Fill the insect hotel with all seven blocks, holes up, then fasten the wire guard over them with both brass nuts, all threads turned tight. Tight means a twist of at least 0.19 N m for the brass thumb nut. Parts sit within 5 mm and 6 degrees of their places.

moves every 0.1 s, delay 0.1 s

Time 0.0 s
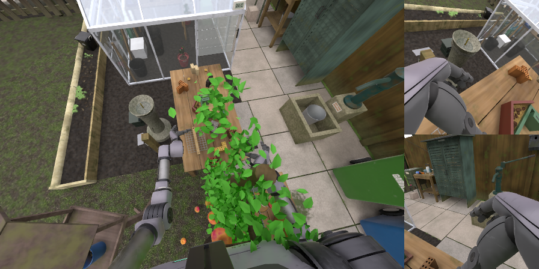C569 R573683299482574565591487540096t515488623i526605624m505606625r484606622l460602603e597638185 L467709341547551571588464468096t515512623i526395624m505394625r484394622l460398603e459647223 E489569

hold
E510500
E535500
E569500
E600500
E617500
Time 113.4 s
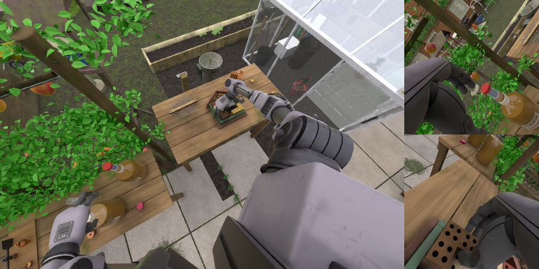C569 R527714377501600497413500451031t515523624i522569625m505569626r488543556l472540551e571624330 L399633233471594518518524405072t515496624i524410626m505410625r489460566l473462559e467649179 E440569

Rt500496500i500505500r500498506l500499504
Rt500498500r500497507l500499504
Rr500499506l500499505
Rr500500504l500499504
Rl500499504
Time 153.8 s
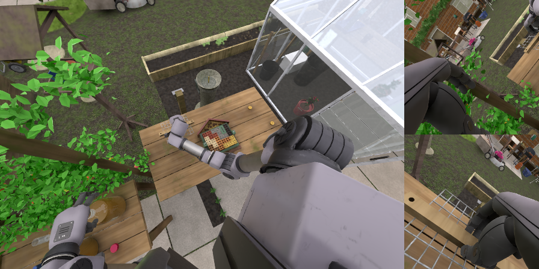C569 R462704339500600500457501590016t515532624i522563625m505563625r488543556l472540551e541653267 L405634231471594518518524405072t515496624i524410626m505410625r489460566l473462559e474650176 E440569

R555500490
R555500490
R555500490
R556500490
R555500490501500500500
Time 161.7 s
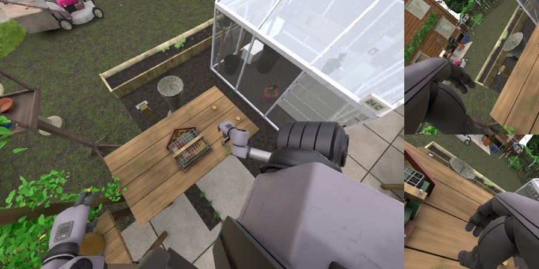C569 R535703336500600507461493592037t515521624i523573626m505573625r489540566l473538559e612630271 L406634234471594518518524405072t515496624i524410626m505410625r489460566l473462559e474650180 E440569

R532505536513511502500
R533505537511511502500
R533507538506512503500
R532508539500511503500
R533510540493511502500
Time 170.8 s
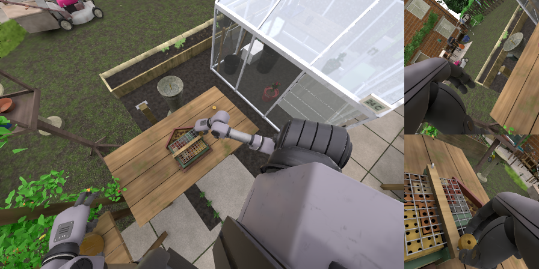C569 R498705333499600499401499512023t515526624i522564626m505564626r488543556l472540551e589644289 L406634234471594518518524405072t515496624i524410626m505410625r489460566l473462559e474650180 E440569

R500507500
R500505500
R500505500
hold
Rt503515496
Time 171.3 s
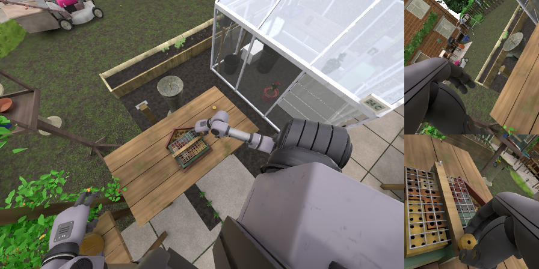C569 R498709333498600498400499508023t515526624i522564626m505564626r488543556l472540551e588644289 L405634234471594518518524405072t515496624i524410626m505410625r489460566l473462559e474650180 E440569

hold
hold
R500501500
R500503500
hold
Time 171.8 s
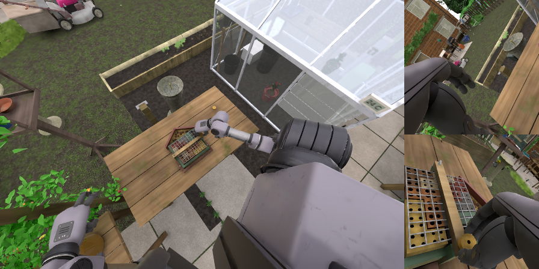C569 R497709333498600498400498508023t516526624i522564626m505564626r488543556l472540551e588644289 L405634234471594518518524405072t515496624i524410626m505410625r489460566l473462559e474650180 E440569

hold
R500502500500522499500
R501502500499545499500
R501502499499555499500
R501502499500557499500
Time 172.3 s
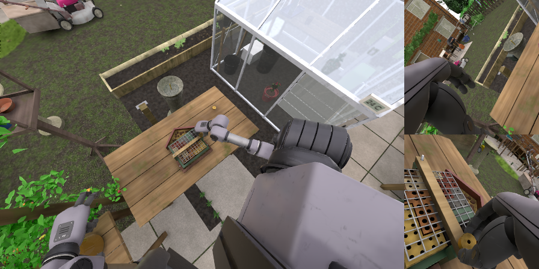C569 R498709333498600497412500547022t516526624i522564626m505563625r488543556l472540551e583648274 L405634234471594518518524405072t515496624i524410626m505410625r489460566l473462559e474650180 E440569

R501502499500556498500
R501502499500556498500
R501502499500556498500
R501502499500556498500
R501502499499557498500
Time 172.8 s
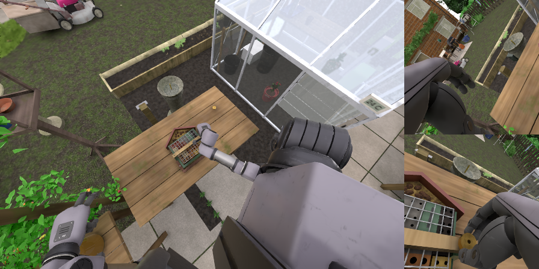C569 R498709333498600498482502598022t516526624i522564626m505563625r488543556l472540551e567651259 L405634234471594518518524405072t515496624i524410626m505410625r489460566l473462559e474650180 E440569

R501502499499557499500t501515496m500495498
R500502499499557498500
R500502499499557498500
R501502499499556498500
R501502499498553498500
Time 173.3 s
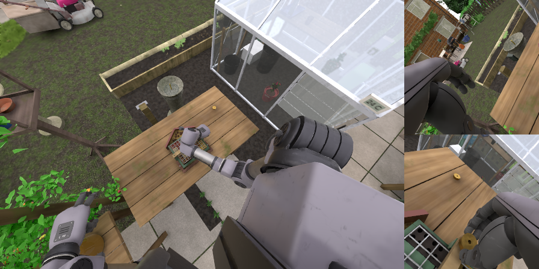C569 R498709333498600499581503558022t514526624i522564626m505564625r488543556l472540551e539652269 L406634234471594518518524405072t515496624i524410626m505410625r489460566l473462559e474650180 E440569

R501502499498533498500
R500502499499513499500
hold
hold
Rt503511497i500494498m500495498
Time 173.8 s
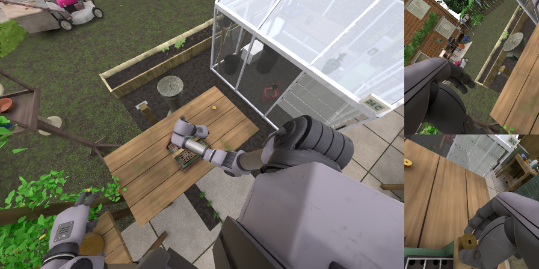C569 R498709333499600499597501522022t514526624i522563626m505564625r488543556l472540551e534651275 L405634234471594518518524405072t515496624i524410626m505410625r489460566l473462559e474650180 E440569

Rt501504499i500498499m500498499
Rt500499500i500501500m500501500
hold
Rt500499500i500501500m500501500
Ri500501500m500501500
Rt500497500i500503500m500503500
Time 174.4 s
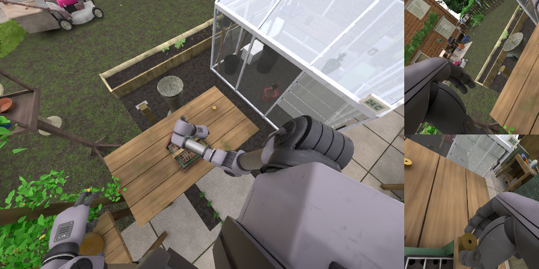C569 R498710333499600499597502522026t513524624i522566626m505566625r488543556l472540551e534651275 L405634234471594518518524405072t515496624i524410626m505410625r489460566l473462559e474650180 E440569

Rt501495500i501507500m500507500r500499503l500499502
Rt501496500i501507499m500506500r500498506l501498505
Rt501499500i500504499m500503500r500497507l501498505
R500499500500499500500t501501500i500501500r500499505l500499505
R500498500501492499500r500500504l500500504
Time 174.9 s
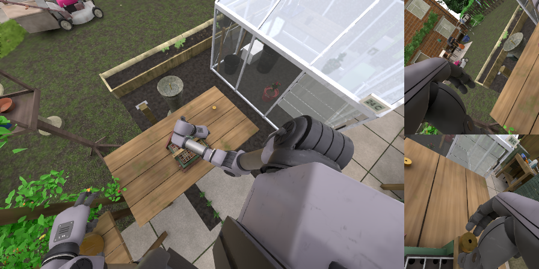C569 R498710333499600498597502523037t515521624i523573625m505572625r489540563l473538556e535651275 L405634234471594518518524405072t515496624i524410626m505410625r489460566l473462559e474650180 E440569

R500498500502482499500i500499500
R500500499501467500500r500500502
R500500499501455500500
R501500499501450500500
R501500500501448500500
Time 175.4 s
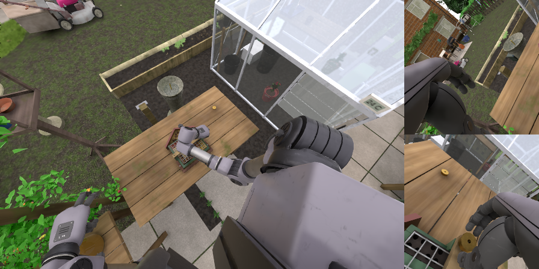C569 R498709333500600500572500569036t515521624i523572625m505572625r489540566l473538559e541652266 L405634234471594518518524405072t515496624i524410626m505410625r489460566l473462559e474650180 E440569

R500500500500448500500
R500499500500448500500
R500499500500448501500
R500499500500447501500
R500500501500447501500
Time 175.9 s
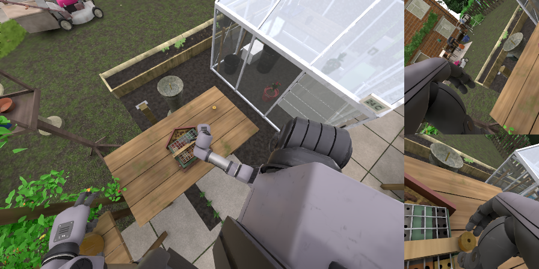C569 R498709333501600499476501597036t515521624i523572625m505572625r489540566l473538559e567651259 L406634234471594518518524405072t515496624i524410626m505410625r489460566l473462559e474650180 E440569

R499499501500448502500
R500499500500447502500
R500499500500448501500
R499499500499448501500
R499499500499448501500
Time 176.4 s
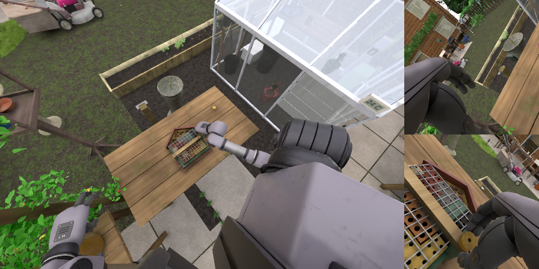C569 R498709333501600501407501538036t515521624i523572625m505572625r489540566l473538559e585647278 L405634234471594518518524405072t515496624i524410626m505410625r489460566l473462559e474650180 E440569

R499499500499447501500
R500499500499447500500
R499498501499448500500
R499499501498447500500
R499499500498447500500
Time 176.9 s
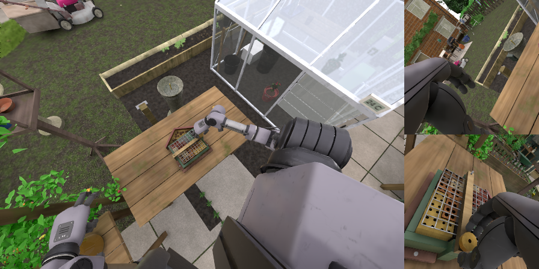C569 R498709333501600502411501455036t515521624i523572625m505572625r489540566l473538559e584643299 L406634234471594518518524405072t515496624i524410626m505410625r489460566l473462559e474650180 E440569

R499499500499448500500
R499499500499447500500
R499499500499448499500t500501500i500499500m500498500
R499499500499460499500t500504500i500496500m500495500
R500500499499474499500
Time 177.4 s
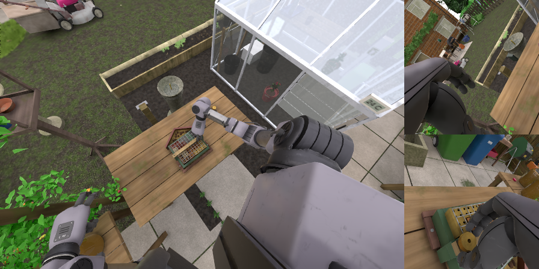C569 R497709333499600501488500401033t515522624i523570625m505570625r489540566l473538559e556646305 L405634234471594518518524405072t515496624i524410626m505410625r489460566l473462559e474650180 E440569

R501501500499486499500t500504500i500496500m500495500
R500501500500496499500t500504500i500496500m500495500
R500500500500506499500t500499500i500496500m500495500
R500500499500515499500t500499500i500499500m500499500
R500500500500531500500t501506499i500499500m500498499r500500499
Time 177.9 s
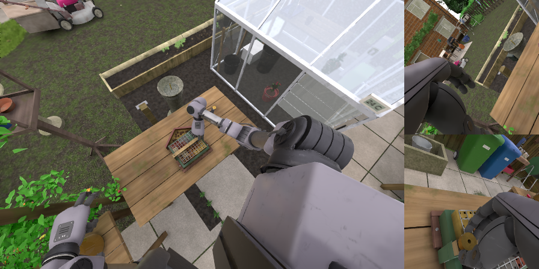C569 R498710333500600500490500401026t515524624i522566625m505564626r489540566l473538559e555646305 L405634234471594518518524405072t515496624i524410626m505410625r489460566l473462559e474650180 E440569

R500500501500546500500t501513497i500497499m500496498r500500497l500500497
R502500500500553500500t501515496i500494498m500494497
R501500499500555501500t502513497i499493498r500500497
R501500499500554501500t503513497i499492498m500492497r500500497l500500498
R500500499500556501500l500500498
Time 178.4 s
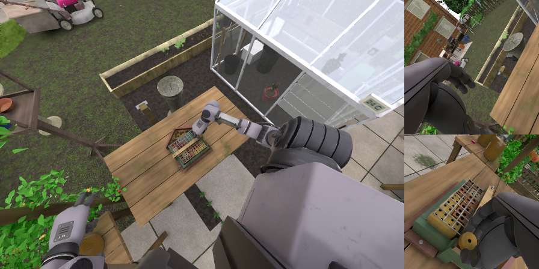C569 R498710333501600500421501439023t514527624i522565625m505564625r489540562l473538556e575644305 L405634234471594518518524405072t515496624i524410626m505410625r489460566l473462559e474650180 E440569

R500500499500555501500r500500497l500500498
R501500499501555501500l500501498
R501500499501555501500r500501497l500501498
R500500499501555501500
R500500499501555500500r500501498l500501498
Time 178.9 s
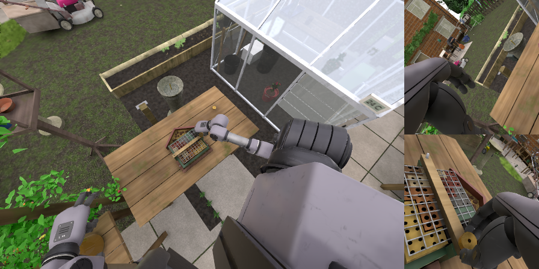C569 R498710333500600499405501533023t514527624i522565625m505564625r488541558l473539553e586646283 L405634234471594518518524405072t515496624i524410626m505410625r489460566l473462559e474650180 E440569

R500500499501555500500
R500500499501556500500
R500500499501555499500r500501499l500501499
R500500500501556499500
R500500500501555499500
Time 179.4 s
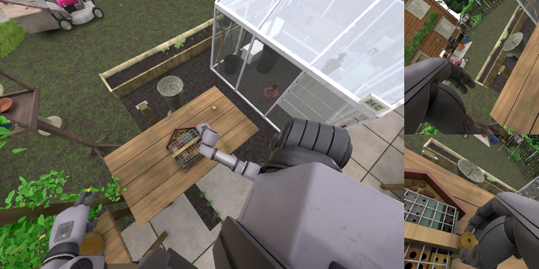C569 R498710333500600499485501599023t515527624i522565625m505563625r488542556l472540551e565651258 L405634234471594518518524405072t515496624i524410626m505410625r489460566l473462559e474650180 E440569

R500500500501555500500
R499500500500555499500
R499500500500555499500
R499500500500555499500
R500500501500555499500
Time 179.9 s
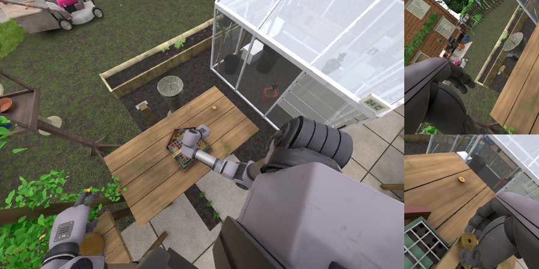C569 R498710333499600500575501567022t514527624i522565625m505563625r488543556l472540551e543652265 L406634234471594518518524405072t515496624i524410626m505410625r489460566l473462559e474650180 E440569

R500499501499552499500
R500499501499532499500
R500499501500513499500
hold
hold
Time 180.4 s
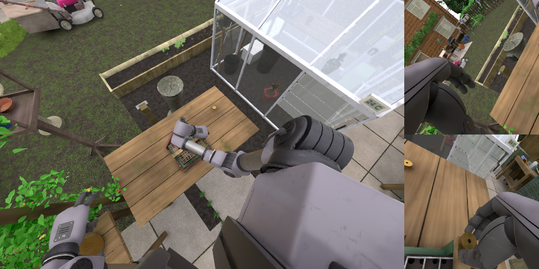C569 R498710333500600500597500523023t514527624i522565625m505563625r488543556l472540551e534651275 L405634234471594518518524405072t515496624i524410626m505410625r489460566l473462559e474650180 E440569

Rt503509498i500496499m500496499
Rt501503500i500499500m500499500
Rt500499500i500501500m500501500
hold
Ri500501500
Rt500500499i500501500m500501500
Rt500498500i500503500m500503500
Rt500496500i500504500m500505500
hold
Rt501499500i500503500m500504500r500499504l500498503
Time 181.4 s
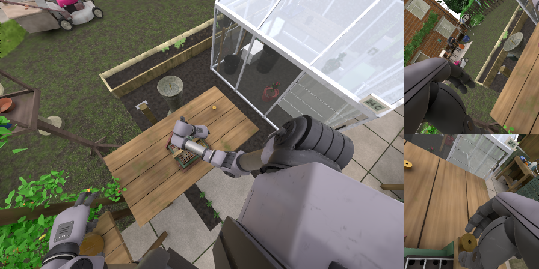C569 R498710333500600500597500523033t514521624i523570625m505569625r488543556l472540551e534651275 L405634234471594518518524405072t515496624i524410626m505410625r489460566l473462559e474650180 E440569

R500500500500499500500r500498506l500499504
R500499500500492500500m500502500r500498507l500499505
R500498499500482500500r500499505l500499505
R500499499500467500500r500500504l500499504
R500500499500455500500l500499503
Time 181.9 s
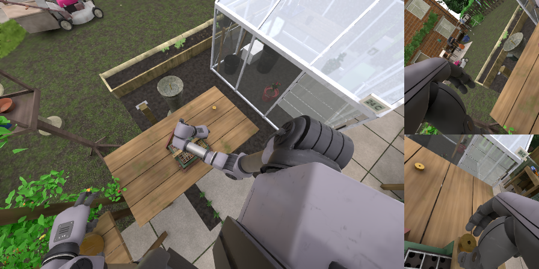C569 R498709333500600500588500548035t515522624i523572625m505572625r489540564l473538558e538652269 L405634234471594518518524405072t515496624i524410626m505410625r489460566l473462559e474650180 E440569

R501500499500450500500
R500500500500448500500
R500500500500448500500
R500500500501448501500
R500500499501448501500
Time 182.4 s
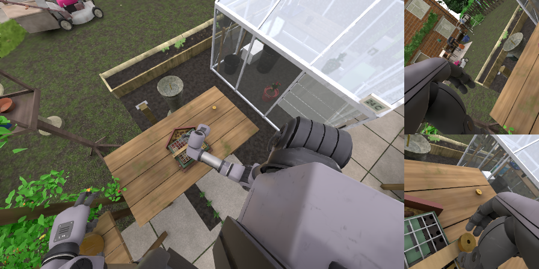C569 R498709333501600499514501599035t515522624i523572625m505572625r489541566l473538559e558652258 L405634234471594518518524405072t515496624i524410626m505410625r489460566l473462559e474650180 E440569

R500500500500447501500
R500500500500448501500
R500499501500448501500
R500499500500448501500
R500499500500448501500
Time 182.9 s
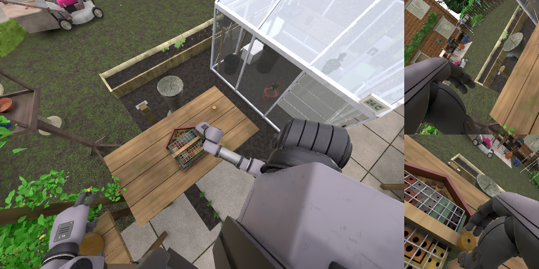C569 R498709333501600500427500569035t515522624i523572625m505572625r489541566l473538559e579649268 L405634234471594518518524405072t515496624i524410626m505410625r489460566l473462559e474650180 E440569

R500500500499448501500
R499500500499448500500
R499499500499447500500
R499499500498446500500
R500499500498447500500
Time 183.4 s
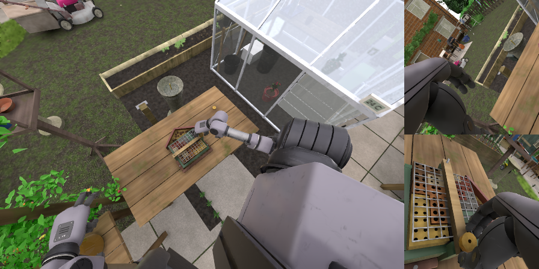C569 R498709333501600502401501490035t515522624i523572625m505572625r489541566l473538559e587645289 L405634234471594518518524405072t515496624i524410626m505410625r489460566l473462559e474650180 E440569

R499499500498448501500
R499499500498448500500
R499499501499447500500
R499499500499447500500
R499499499499449499500t500501500i500499500m500498500
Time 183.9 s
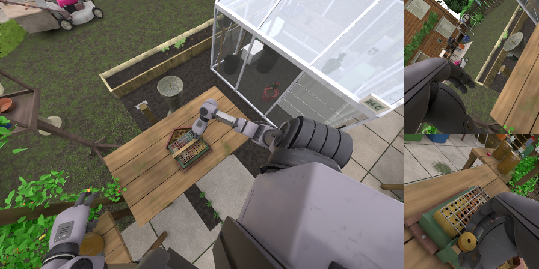C569 R498709333499600501450501413035t515522624i523572625m505572625r489541566l473538559e571644306 L405634234471594518518524405072t515496624i524410626m505410625r489460566l473462559e474650180 E440569

R500500499499459498500t500504500i500495500m500495500
R499500500499474499500m500495500
R500501500499487499500t500504500i500495500m500495500
R500501500500496499500t500503500i500495500m500495500
R500500499500506499500t500500501i500499500m500495500
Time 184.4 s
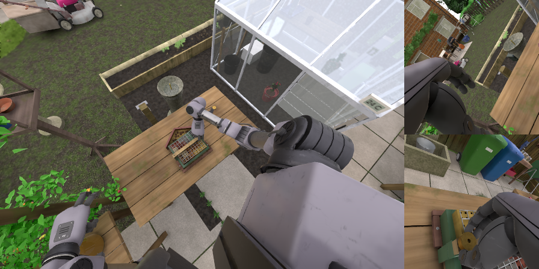C569 R497710333499600500500500400026t515525624i522567625m505566625r489541566l473538559e552647305 L405634234471594518518524405072t515496624i524410626m505410625r489460566l473462559e474650180 E440569

R501500500500515500500t500498500i500501500m500495500
R501501501500531500500t501504499i500498499m500499499
R500501501500546500500t501511498i500494499m500497498r500500498l500500498
R501500500500554500500t502516496i499492498m500495497r500500497
R501500499500555501500m500494497l500500497
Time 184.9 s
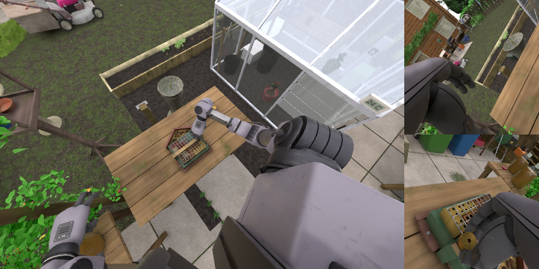C569 R498710333501600501443501418023t514527624i522566625m505564625r489541564l473538558e569645306 L406634234471594518518524405072t515496624i524410626m505410625r489460566l473462559e474650180 E440569

R501500499500556501500i499491498m500493498r500500497
R500499499500555501500m500493498r500500497l500500498
R500499499500555501500l500500498
R500500499500555501500r500501497l500500498
R500500499500556501500
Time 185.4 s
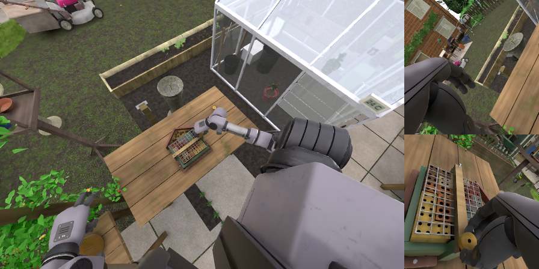C569 R498710333501600499400501503022t514527624i522565626m505563625r488541560l473538554e586645290 L405634234471594518518524405072t515496624i524410626m505410625r489460566l473462559e474650180 E440569

R501500499501555501500t503514497r500501497l500501498
R500499499501555500500
R500500499501554500500
R500500499501556500500m500493497r500501499l500501499
R500500499501555499500
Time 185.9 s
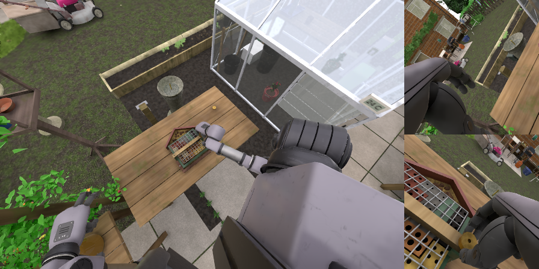C569 R498710333500600499439500579022t514527624i522565626m505563626r488542557l473539552e578650267 L405634234471594518518524405072t515496624i524410626m505410625r489460566l473462559e474650180 E440569

R500500500501556499500
R500500500501555500500
R499500500500555500500
R499500500500556499500
R499500500500556499500
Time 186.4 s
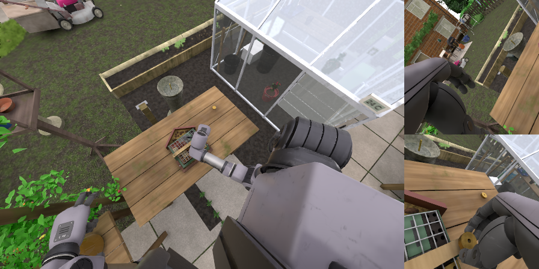C569 R498710333499600500543501590022t514527624i522565626m505563625r488543556l472539552e552653260 L405634234471594518518524405072t515496624i524410626m505410625r489460566l473462559e474650180 E440569

R499500500500555499500
R500500501500554499500
R499499501500552499500
R500499501499533499500
R500499501499513499500t504514496l500501499
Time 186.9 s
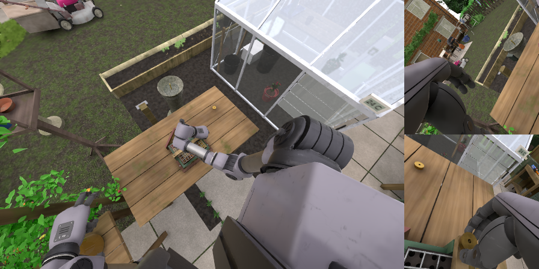C569 R498710333500600500597500526022t514527624i522565626m505563625r488543556l472539552e535651274 L405634234471594518518524405072t515496624i524410626m505410625r489460566l473462559e474650180 E440569

hold
Rt504513497i499493498m500495498
Rt502508498i500496499m500497499
Rt501503500i500499500m500499500
Rt499500500i500501500m500501500
Rt500499500
Ri500501500m500501500
Rt501499500i500501500m500501500
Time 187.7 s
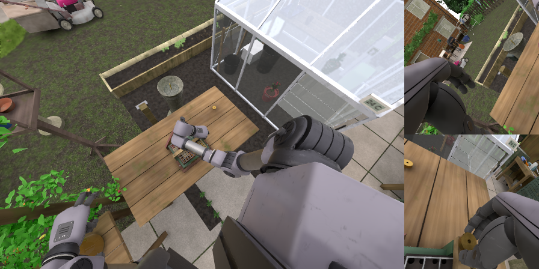C569 R498710333500600500597500524026t514524625i522566626m505565626r488543556l472540551e534651275 L405634234471594518518524405072t515496624i524410626m505410625r489460566l473462559e474650180 E440569

Rt500498500i500503500m500503500
Rt500495500i501506500m500508500r500499503l500499503
Rt500497500r500498506l500499504
Rt501499500m500504500r500498507l500499504
Rr500499505l500499504
Rr500499504l500499504
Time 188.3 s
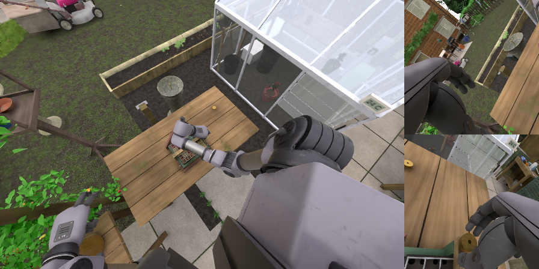C569 R498710333500600500597500524037t515521625i523572626m505572626r489541563l473539555e534651275 L405634234471594518518524405072t515496624i524410626m505410625r489460566l473462559e474650180 E440569

R500500500500499500500t500501500i500499500l500499504
R500499500500492500500
R500498499500482500500
R500499499500468500500
R500500499500456500500
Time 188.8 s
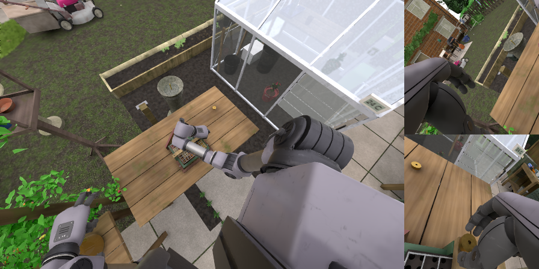C569 R498709333500600500593500536035t515522625i523572626m505572626r489540566l473538559e536652272 L405634234471594518518524405072t515496624i524410626m505410625r489460566l473462559e474650180 E440569

R501500499500449500500
R501500500501448501500
R500500500501447501500
R500500500501449500500
R500500500500448500500
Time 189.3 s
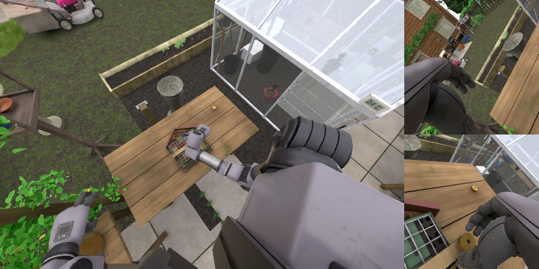C569 R498709333500600499531500595035t515522625i523572626m505572626r489540566l473538559e554652259 L406634234471594518518524405072t515496624i524410626m505410625r489460566l473462559e474650180 E440569

R500500500500447501500
R500499500500447501500
R500499500500447501500
R499499500500448501500
R500500500499447501500
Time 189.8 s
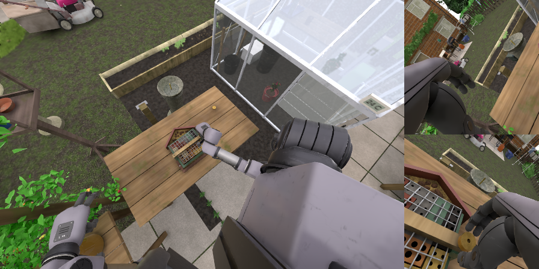C569 R498709333501600500433501575035t515522625i523572626m505572626r489540566l473538559e579649268 L405634234471594518518524405072t515496624i524410626m505410625r489460566l473462559e474650180 E440569

R500500500499448501500
R499499500499447501500
R499499500499448501500
R499499500499446500500
R500499501498448500500
